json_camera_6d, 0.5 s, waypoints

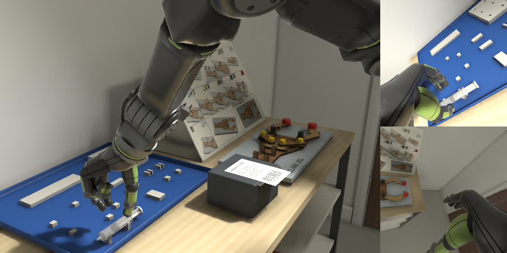R 532 -261 1015, 0 94 33, -29 -32 90, 96, tips 15 -12 123, 21 106 124, 4 106 125, -13 107 122, -28 104 102. L -133 142 759, 1 94 33, 85 17 -51, 36, tips 15 -22 124, 24 -72 125, 7 -72 125, -10 -40 66, -21 -39 59. Base. Camera 450, 0 -94 -33
{"right": {"position": [0.532, -0.261, 1.015], "rotation": [-0.957, 0.094, -0.275, -0.291, -0.318, 0.902], "gripper": 0.096, "thumb": [0.015, -0.012, 0.123], "index": [0.021, 0.106, 0.124], "middle": [0.004, 0.106, 0.125], "ring": [-0.013, 0.107, 0.122], "little": [-0.028, 0.104, 0.102]}, "left": {"position": [-0.133, 0.142, 0.759], "rotation": [0.533, -0.287, 0.796, 0.846, 0.170, -0.506], "gripper": 0.036, "thumb": [0.015, -0.022, 0.124], "index": [0.024, -0.072, 0.125], "middle": [0.007, -0.072, 0.125], "ring": [-0.010, -0.040, 0.066], "little": [-0.021, -0.039, 0.059]}, "base": [0.000, 0.000, 0.000]}

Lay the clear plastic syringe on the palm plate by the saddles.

{"right": {"position": [0.531, -0.261, 1.016], "rotation": [-0.957, 0.094, -0.275, -0.291, -0.317, 0.903], "gripper": 0.096, "thumb": [0.015, -0.012, 0.123], "index": [0.021, 0.106, 0.124], "middle": [0.004, 0.106, 0.125], "ring": [-0.013, 0.107, 0.122], "little": [-0.028, 0.104, 0.102]}, "left": {"position": [-0.136, 0.151, 0.759], "rotation": [0.535, -0.284, 0.796, 0.845, 0.171, -0.507], "gripper": 0.036, "thumb": [0.015, -0.021, 0.124], "index": [0.024, -0.072, 0.125], "middle": [0.007, -0.073, 0.125], "ring": [-0.010, -0.040, 0.066], "little": [-0.021, -0.039, 0.059]}, "base": [0.000, 0.000, 0.000]}
